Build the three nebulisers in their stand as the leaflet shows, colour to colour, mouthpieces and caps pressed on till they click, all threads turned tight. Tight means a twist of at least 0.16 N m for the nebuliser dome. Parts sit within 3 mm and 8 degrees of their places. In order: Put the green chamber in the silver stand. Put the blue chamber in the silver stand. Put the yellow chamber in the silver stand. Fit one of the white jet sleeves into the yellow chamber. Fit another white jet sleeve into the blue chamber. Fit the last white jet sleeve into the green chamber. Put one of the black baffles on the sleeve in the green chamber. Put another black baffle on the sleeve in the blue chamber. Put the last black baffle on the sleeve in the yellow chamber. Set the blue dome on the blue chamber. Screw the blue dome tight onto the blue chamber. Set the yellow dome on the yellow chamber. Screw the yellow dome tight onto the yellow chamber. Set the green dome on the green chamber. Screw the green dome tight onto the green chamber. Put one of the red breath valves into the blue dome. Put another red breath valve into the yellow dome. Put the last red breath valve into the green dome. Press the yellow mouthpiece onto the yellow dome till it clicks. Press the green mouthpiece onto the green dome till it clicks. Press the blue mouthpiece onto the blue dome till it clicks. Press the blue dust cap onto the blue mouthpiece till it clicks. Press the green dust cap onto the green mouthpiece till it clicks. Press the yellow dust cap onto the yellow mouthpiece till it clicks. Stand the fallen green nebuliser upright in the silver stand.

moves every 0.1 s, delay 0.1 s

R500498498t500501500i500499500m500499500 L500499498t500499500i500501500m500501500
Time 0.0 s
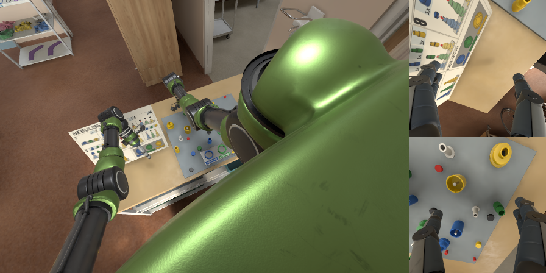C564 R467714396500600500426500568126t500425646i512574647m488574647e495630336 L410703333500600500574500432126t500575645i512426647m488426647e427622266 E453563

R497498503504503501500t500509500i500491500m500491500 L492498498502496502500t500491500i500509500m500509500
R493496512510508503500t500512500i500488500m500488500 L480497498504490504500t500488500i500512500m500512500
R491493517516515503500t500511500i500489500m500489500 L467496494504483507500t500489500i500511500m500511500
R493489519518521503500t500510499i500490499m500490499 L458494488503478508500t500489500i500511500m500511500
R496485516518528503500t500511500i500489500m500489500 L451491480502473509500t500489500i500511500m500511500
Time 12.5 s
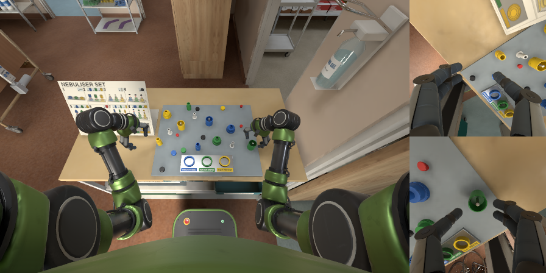C561 R560682346502600498581497442054t500464646i512535647m488535647e556656257 L424659334500600500564500577056t500537645i512464647m488464647e437656256 E500560

R501524500t500506499i500495499m500495499
R501523500t500503500i500497500m500497500
R501518499
R500511499t500507499i500494500m500494500
Rt500501500i500499500m500499500
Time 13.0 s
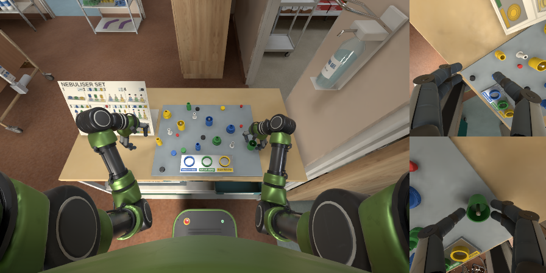C561 R560690346502600498581497442044t500470645i512531646m488531646e555656255 L424659334500600500564500577056t500537645i512464647m488464647e437656256 E500560

Rt500506499i500495499m500495499
Rt500501500i500499500m500499500
R500500499t500506499i500495499m500495499
Rt500510498i500492499m500492499
Rt500511497i500491498m500491498
Rt500511497i500490498m500490498
Rt500511497i500490498m500490498
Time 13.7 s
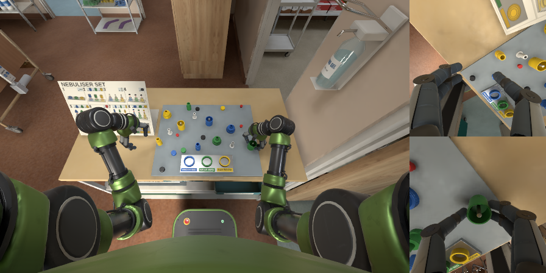C561 R560691346502600498581497442034t500475644i512526646m488526646e555656255 L424659334500600500564500577056t500537645i512464647m488464647e437656256 E500560

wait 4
R500500500
hold
hold
hold
R500490499
R498479499
R493462497
R485449494
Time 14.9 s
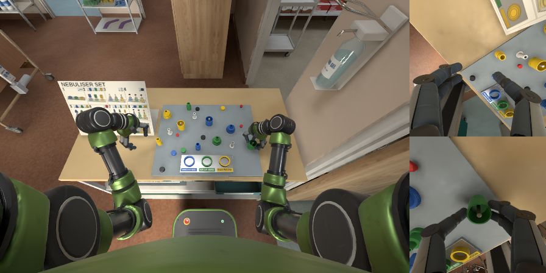C561 R560689346502600498581497442034t500475644i512526646m488526646e555656255 L424659334500600500564500577056t500537645i512464647m488464647e437656256 E500560

R471445488
R458448483
R446458478
R438469475
R433481473
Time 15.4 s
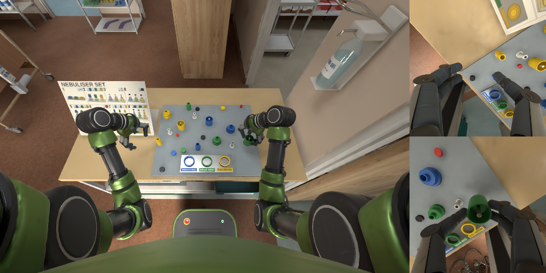C561 R548670342502600499581497442034t500475644i512526646m488526646e554656257 L424659334500600500564500577056t500537645i512464647m488464647e437656256 E500560

R430490472499500500500
R430498472
R430505473
R432515473500500500500
R437525475
